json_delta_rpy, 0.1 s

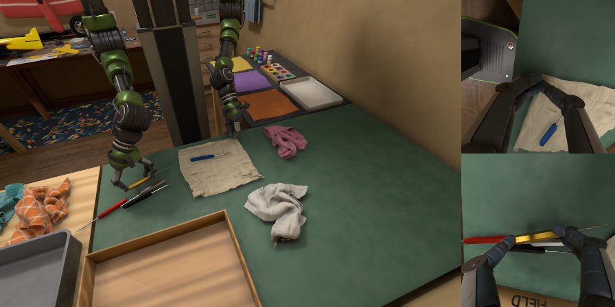R 449 -242 44, 0 -1 -100, -44 90 -1, 66, tips 0 -45 145, 12 30 146, -12 46 147. L 315 157 25, 9 0 -100, 98 17 9, 0, tips 0 5 146, 12 -2 147, -12 -3 147. Base. Camera 986 -65 600, -68 21 -70, 32 95 -4

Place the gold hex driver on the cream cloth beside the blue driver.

{"right": {"grip": 0.38, "thumb": {"thumb_x": 0.0, "thumb_y": 1.3, "thumb_z": -0.2}, "index": {"index_x": 0.0, "index_y": -0.9, "index_z": -0.1}, "middle": {"middle_x": 0.0, "middle_y": -1.4, "middle_z": -0.1}}}
